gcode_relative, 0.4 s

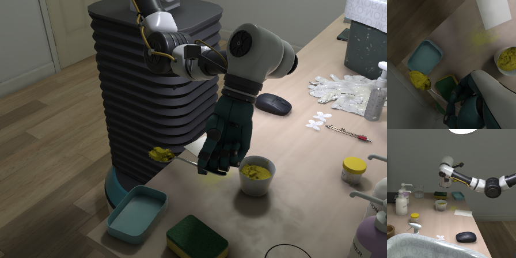R 539 -568 137, 14 -91 -40, -20 37 -91, 0, tips 18 38 106, 19 50 107, 6 45 63, -10 43 56, -22 42 51. Camera 795 -957 546, -47 68 -57, 82 57 0

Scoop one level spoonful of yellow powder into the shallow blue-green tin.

G91 G1 X-15.2 Y-40.2 Z-22.6 A0.2 B-1.5 C-8.4 S0.3
